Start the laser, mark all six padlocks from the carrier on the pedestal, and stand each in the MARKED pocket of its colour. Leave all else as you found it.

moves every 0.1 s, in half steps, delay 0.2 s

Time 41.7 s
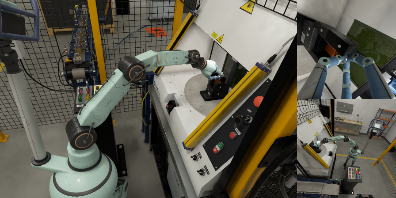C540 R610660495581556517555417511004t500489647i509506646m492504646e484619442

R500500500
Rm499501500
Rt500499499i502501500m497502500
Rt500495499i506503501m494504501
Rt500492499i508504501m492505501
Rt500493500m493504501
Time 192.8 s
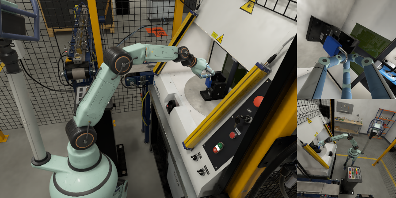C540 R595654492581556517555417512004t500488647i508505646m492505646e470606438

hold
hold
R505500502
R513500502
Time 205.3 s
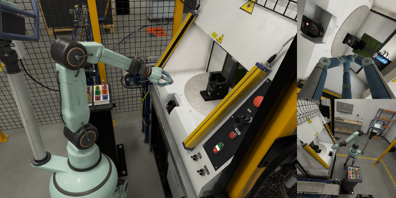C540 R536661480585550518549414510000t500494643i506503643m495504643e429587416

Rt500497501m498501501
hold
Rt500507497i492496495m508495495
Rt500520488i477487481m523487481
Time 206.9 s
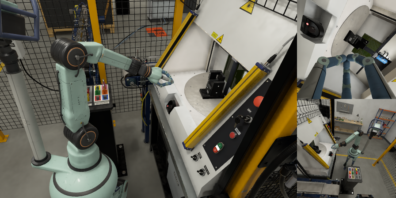C540 R536661480585550518549414510000t500493643i507503643m494504643e429587416

Rt500517489i479488482m521487482
Rt500510494i485492490m514491490
Rt500504498i493497496m507496496
Rt500498501i500501501m499501501
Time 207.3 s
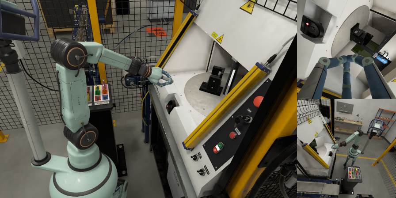C540 R536661480585550518549414510000t500494643i506503643m495504643e429587416

Rt500497501i502502502m498502502
hold
Rt500502499i497499498m503499498
Rt500515491i481489485m519489485
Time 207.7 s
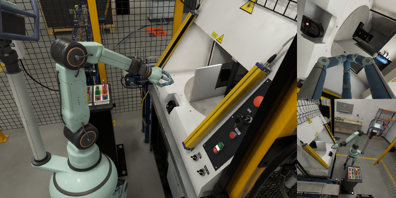C540 R536661480585550518549414510002t500491644i508505645m493505645e429587416

Rt500526482i469483470m531482469
Rt500526481i469483469m531482468
Rt500519486i476486477m524485477
Rt500513491i482489485m517488485
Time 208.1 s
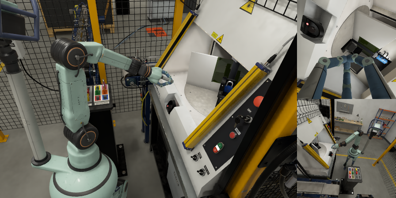C540 R536661480585550518549414510000t500495642i506503642m496504643e429587416

Rt500507495i489494492m510492492
Rt500501499i497498498m502497498
Rt500496502i503502502m496500502
hold
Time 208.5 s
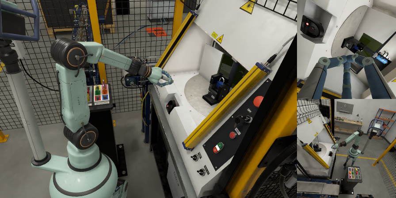C540 R536661480585550518549414510000t500494643i507504643m495504643e429587416

hold
Rt500509495i488494493m511493492
Rt500522486i474485479m526485478
Rt500527480i468482469m532482468
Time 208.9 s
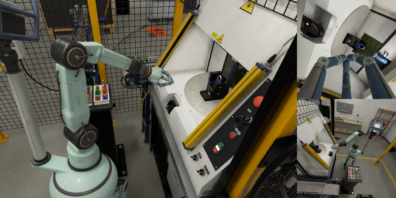C540 R536661480585550518549414510000t500492644i507504644m493503644e429587416

Rt500520486i476486478m525486478
Rt500514491i483490486m518490486
Rt500507496i490493493m511494493
Rt500501499i498498499m504499499
Rt500496501i504501502m498502502
hold
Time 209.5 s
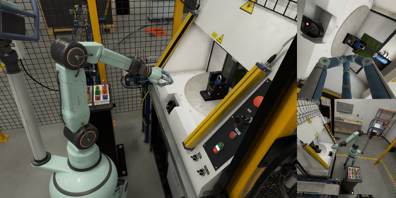C540 R536661480585550518549414510000t500493643i506503643m494503643e429587416

hold
Rt500511494i487492491m513493491
Rt500523486i472484477m527484476
Rt500528479i467481466m533481465
Rt500522485i473485475m527484475
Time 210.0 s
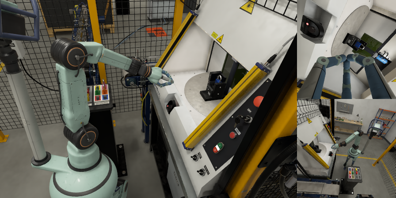C540 R536661480585550518549414510000t500493643i507503643m495504643e429587416

Rt500516489i478489482m521488482
R513500502t500512492i483491486m516490486
R531498506t500498498i497500496m501499496
R553496510t500483502i514509503m485508503
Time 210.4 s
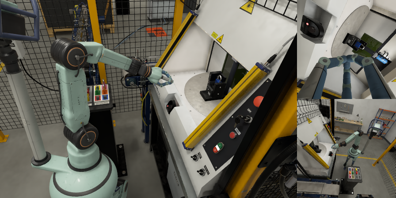C540 R537661480585550518549414510000t500494643i506503643m496504643e430587416

R572494516t500479504i519511505m480511505
R585494519t500484504i516510505m483509505
R594492520502500499500t500494502i507504502m492504502
R599490520m499500500
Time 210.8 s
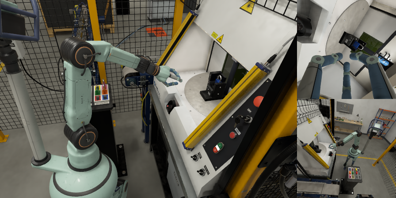C540 R552660483584551517550414511033t500475646i521512646m479513647e439589424

R599490520t500501500i499499500m501499500
R597490521t500502500i498499500m502499500
R599490520
R597490521t500502500i498499500
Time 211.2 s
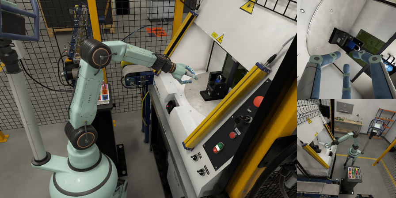C540 R574658488584551517550414510034t500475646i522512647m478513647e454595432

R600490522501500497500m501499500
R596492519m501499500
R589496519
R574502515i499500500
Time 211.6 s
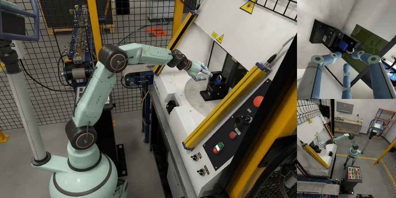C540 R595656492584551517550414510031t500477646i520512647m479512647e470606438

R558506512t500501501m501499500
R546508510
R538506507t500501500
R530504505
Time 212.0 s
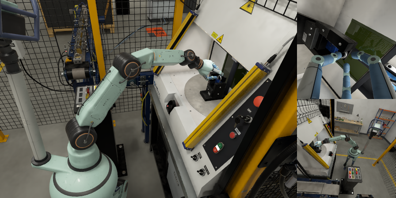C540 R609658495585551517550414510029t500478647i520512647m480511647e481616442

R522504504
R514504504
hold
hold
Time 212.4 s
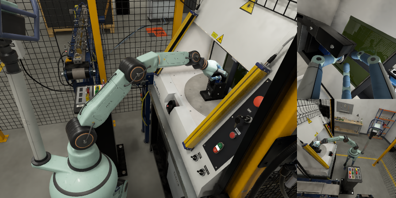C540 R614658496585550517549414510029t500478646i520512647m481511647e486621443

R500498500
hold
Rt500507500i494496500m507496500
R500498500t500502500i497498499m503498499
R500496500t500505498i493496497m507496497
R500492500
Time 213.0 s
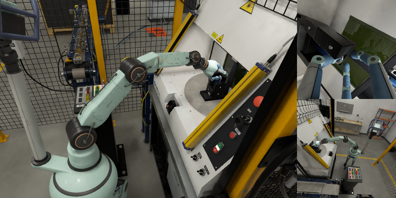C540 R614658496585550517549414510024t500479647i517510647m483509647e486621443

R500490500t500509497i493496497m507496497
R500488500i494496497m506497497
R500488500i496497499
R500484500t500504498i500500501m500500501
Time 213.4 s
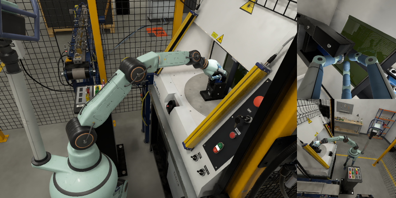C540 R614657496585550517549414510012t500482646i511506644m490506644e485621443

R500486500t500503499i501501501m499501501
R496488497t500503499i500501500m500500501
R492492497t500505499i497499499m503498499
R493494499t500506498i496498498m504498498
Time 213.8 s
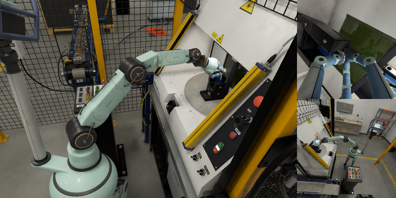C540 R614654496585550517549414510008t500485645i509505643m491505643e485620442

Rt500506498i495497498m505497498
Rt500506497i495497497m505497497
Rt500506497i494497497m506497497
Rt500506497i493496496m507497496
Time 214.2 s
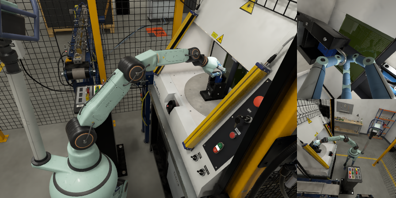C540 R613653496585550517549413510001t500489644i507503642m494503642e484619442

Rt500505501i492496496m508497496
Rt500507499
Rt500508498i493497496
Rt500511495
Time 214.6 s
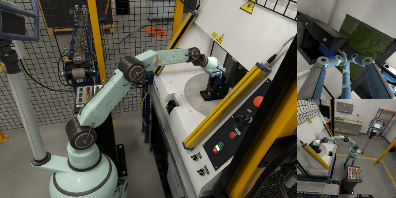C540 R613653496585550517549413510000t500491645i506502642m494502642e484619442

Rt500510496
Rt500508496
hold
hold
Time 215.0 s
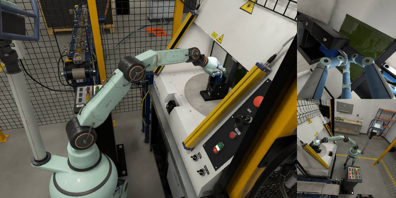C540 R613653496585550517549413510000t500493645i506503643m494503643e484619442

hold
hold
R495498498
R487498498
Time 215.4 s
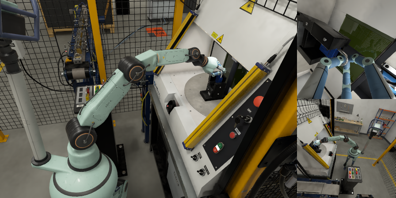C540 R613653496585550517549413510000t500493645i506503643m494503643e484619442

R472498494
R457500491
R437496488
R421496487499500503500
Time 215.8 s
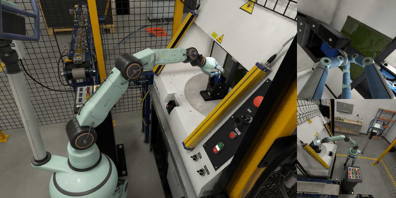C540 R607653495585550517549413510000t500493645i506503643m494503643e479613441

R409498489
R401498491498500505500
R395500494497500511500
R396500500498500513500
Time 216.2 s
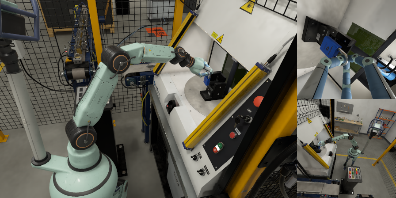C540 R588652492584551518550414510000t500493645i506503643m494503643e463601436

R395502506497502515500
R395502510496502518500
R396502512496500518500
R397502514494500519500
